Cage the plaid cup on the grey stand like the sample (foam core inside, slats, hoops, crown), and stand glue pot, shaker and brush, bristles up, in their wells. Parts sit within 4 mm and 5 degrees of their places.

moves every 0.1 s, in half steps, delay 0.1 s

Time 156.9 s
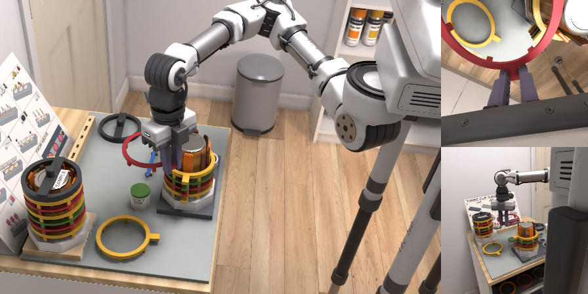C540 R487700464508599491576500565015e538640540

R522488529499572498500
R522494529500570500500
R521498528502568499500
R516512523501558497500
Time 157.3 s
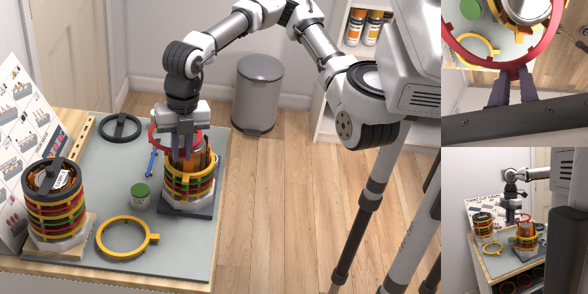C540 R492697470503599488598500518015e550635544

R512524519499544498500
R505518511500524500500
R504506503
hold
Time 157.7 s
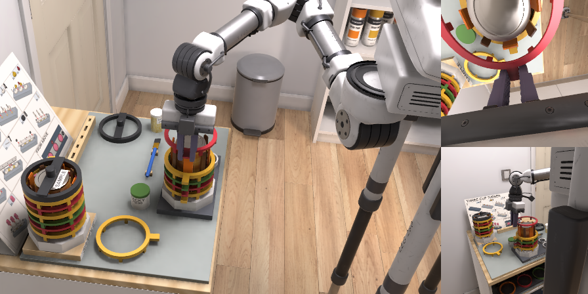C540 R494700473500599487600499491015e556633546

R500500500500500500500
hold
R498506501
R497514499
R499522498
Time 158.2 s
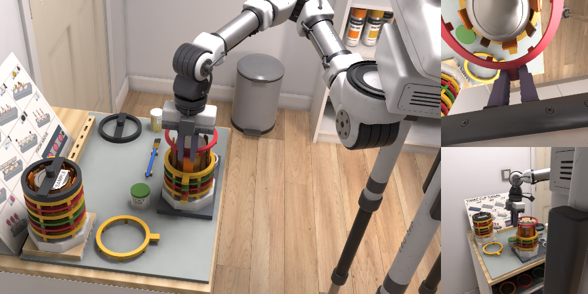C540 R494701473500599487600499490015e556633546

R499524498
R500524500e495516503
R500522500
R500528500
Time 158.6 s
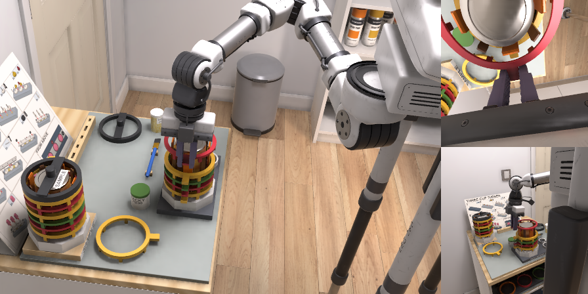C540 R494706473500599487600499491015e555635547

R500532500
R500530500
R500526500
R500522500
